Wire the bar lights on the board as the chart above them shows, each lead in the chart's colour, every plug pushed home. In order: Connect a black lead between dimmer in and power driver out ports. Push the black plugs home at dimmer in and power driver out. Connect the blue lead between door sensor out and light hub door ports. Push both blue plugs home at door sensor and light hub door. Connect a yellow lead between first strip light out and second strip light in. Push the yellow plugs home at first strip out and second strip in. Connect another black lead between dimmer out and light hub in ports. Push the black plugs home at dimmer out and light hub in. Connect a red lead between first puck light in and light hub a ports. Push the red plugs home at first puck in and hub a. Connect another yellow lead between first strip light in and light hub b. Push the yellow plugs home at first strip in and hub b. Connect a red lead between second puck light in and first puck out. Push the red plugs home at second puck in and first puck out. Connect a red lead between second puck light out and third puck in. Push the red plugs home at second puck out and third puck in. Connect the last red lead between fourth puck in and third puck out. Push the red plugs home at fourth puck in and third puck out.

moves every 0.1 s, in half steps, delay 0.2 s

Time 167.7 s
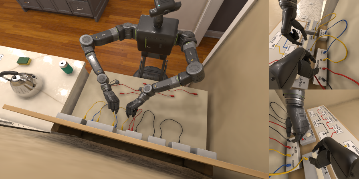C565 R461703308492563423569447450009t516529624i515564626m506544574r490540566l479539559e410671424 L489722305488567427590539521009t515470624i516436626m507456574r490460566l478461560e588665356

R513508565510530507500e498490509 L597484564503462492500e526466512
R512512564508530509500e502486501 L598488562503462492500e522470511
R513518562510530510500 L598494562506462492500e517476511
R513524562511530508500 L598500559506462492500e514482508
R512526560513530510500 L600500556506462492500e514484508
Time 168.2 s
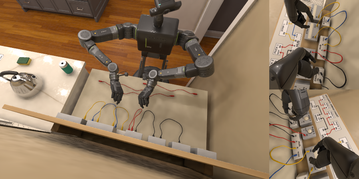C565 R463704326470567432556455430009t516529624i515564626m506544574r490540566l479539559e408666429 L514717321515568428579535550009t515470624i516436626m507456574r490460566l478461560e596655359

R512534560513530510500 L600508556507462490500e511490506
R512540557514530511500 L599514555508460489500e506498502
R512546554516532509500 L597522551508458489500e500496500
R509550547516534509500 L590526546510458490500e497506498
R509556544516534509500 L581532542510458490500e493518492
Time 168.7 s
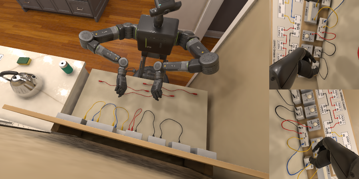C565 R465712341449570450539466414009t516529624i515564626m506544574r490540566l479539559e412664423 L540719336541570441561527574009t515470624i516436626m507456574r490460566l478461560e601652361

R508560539518532509500 L572540537512458491500e486514492
R507564533518532509500 L563550533512460491500e469508494
R506566525517532508500 L552552524510460493500e468508493
R505564519515530507500 L537554518511462496500e466512492
R504556511514526505500 L523550510510466497500e466518492
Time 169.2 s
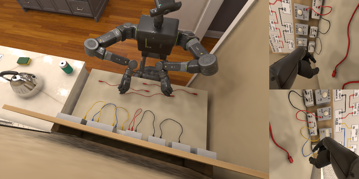C565 R466726353434571476515481403009t516529624i515564626m506544574r490540566l479539559e423667407 L561728347562570465533516593009t515470624i516436626m507456574r490460566l478461560e599653360

R504544505509522504500 L512542504508474496500e470522493
R502532504508516503500 L506532502505482496500
R502518501 L502520501503488500500
R502506501
R500500503500500500500
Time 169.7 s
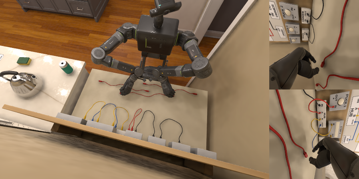C565 R466740356428569498494491401009t516529624i515564626m506544574r490540566l479539559e432676398 L568740350571569488508508599009t515470624i516436626m507456574r490460566l478461560e592658358

L500498503
hold
hold
hold
R500498500
L499498502
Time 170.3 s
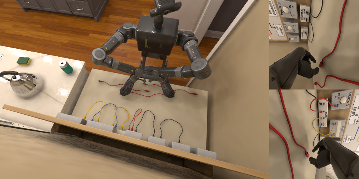C565 R466741356428569499493492401009t516529624i515564626m506544574r490540566l479539559e432677397 L568741350571570490506508599009t515470624i516436626m507456574r490460566l478461560e592659358

R499498502
R499498502
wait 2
R502512501502502511500 L498512499500498487500
R503524500501504521500 L497524498500496477500
R503532500501502518500 L496530499499496482500
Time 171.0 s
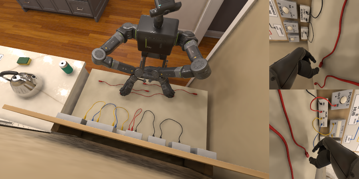C565 R466741356428569499493492401009t516529624i515564626m506544574r490540566l479539559e432677398 L567741350571569490506508599009t515470624i516436626m507456574r490460566l478461560e591659358

R500528500 L500526500
R500518503 L502518504
R500510503 L502510504500500500500
R500506503t502500501 L502506501
Lt503502501
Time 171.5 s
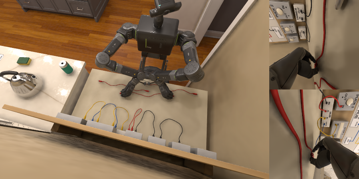C565 R466747356421561501493492401009t513530624i515564626m506544574r490540566l479539559e437682394 L567747350579561491505508600007t513469624i516436626m507456574r490460566l478461560e584666356

Rt504499502
Rt504501501i500496500 Lt503499501i500504500
Rt504505500i501494500 Lt503496501i500506500
Rt504506500i501494500 Lt503495500i501506500
Ri501492500 Lt503493500i501508500
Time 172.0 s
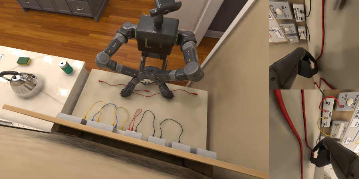C565 R466747356421561501493492401007t511531625i515563626m506544574r490540566l479539559e438682393 L567747350579561492505508600007t512469624i515438626m507456574r490460566l478461560e584666356

Rt503506500i501491499 Lt503493499i501509499
R499500502t503506500i501490499 L503500502t503496500i502510499
R500494503t503504499i501491498m500500499 L503494502502502501500t503495498i502510497r500500499l501500499
R500484503501496498500t503505498i501491497m500500497r500500498l500500498e495482504 L503484502500504503500t503494498i502509497m500500497r500500497l501499498
R500470503498492499500r500500497e490472507 L500470503499506502500l501500497
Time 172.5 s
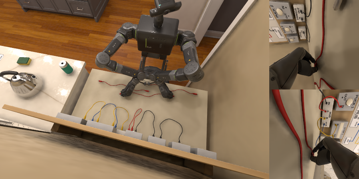C565 R466747356421561501493492401001t512535625i515559627m506544574r490540566l479539559e438682393 L567747350579561491505508600001t513465625i516441627m507456574r490460566l478461560e584666356

R504452498497486498500m500500497l500500497e482462514 L497454500499510502500i500504498m500500497r500500497
R509442494495482496500i501494498m500500497r500500497e479458517 L492442494498514503500m500500497r500499498l500500498
R512434484495476494500e475450523 L488432483496522505500
R514432478495470494500e470448530 L485430476496526505500
R513434472492466494500t500507498m500500499r500501499l500501499e465452536 L483436472496528505500
